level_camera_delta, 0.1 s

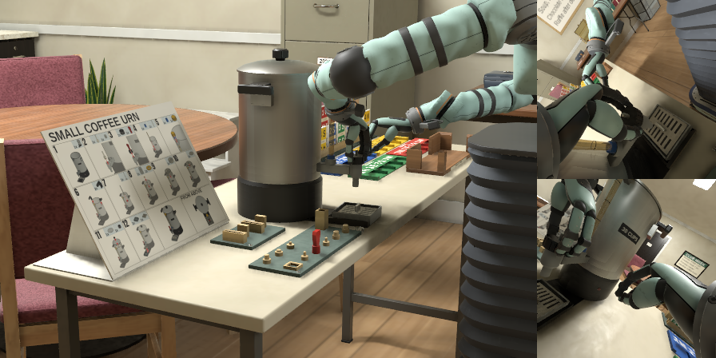R 244 417 1966, -52 84 -14, -84 -47 26, 0, tips 12 40 103, 21 40 101, 2 41 102. L 196 403 1836, 0 100 0, -60 -1 -80, 34, tips 13 -17 105, 20 -63 106, 6 -63 106. Base. Camera 548, 0 24 97, 100 0 0

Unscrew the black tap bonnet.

R500500500t499495501i500500500m499501501 L501499500500493500497t500496500i500501499m500500499 B500500500
